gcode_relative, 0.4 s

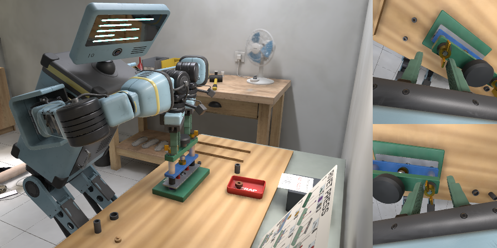R 459 -155 992, 0 0 -100, 20 -98 0, 44. L 445 15 992, 1 0 -100, 19 -98 0, 44. Base. Camera 773 -1002 1390, -29 90 -33, 95 31 -1

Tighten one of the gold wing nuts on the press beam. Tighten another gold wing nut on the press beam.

T1 G91 G1 X-3.9 Y-28.9 Z-1.0 A0.2 B0.0 C0.1 S43.7
T2 G91 G1 X4.2 Y28.9 Z-0.6
